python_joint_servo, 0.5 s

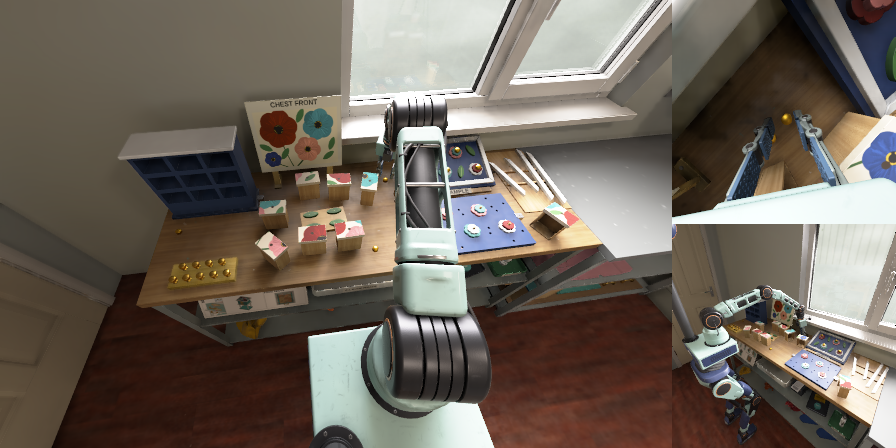R joints 11 69 -6 55 3 45 16, 720 -182 49, 18 -10 -98, -50 -87 0, 36. Torso joints 374. Base. Head -8 54. Camera -8 125 740, 58 -8 -81, -14 -99 0
arm.servo_j([0.192, 1.197, -0.098, 0.963, 0.047, 0.782, 0.272])
arm.gripper.move(0.036)
torso.move(0.374)
base.move(0.000, 0.000, 0.000)
head.move(-0.136, 0.943)

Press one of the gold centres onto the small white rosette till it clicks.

arm.servo_j([0.198, 1.226, -0.096, 0.955, 0.048, 0.761, 0.267])
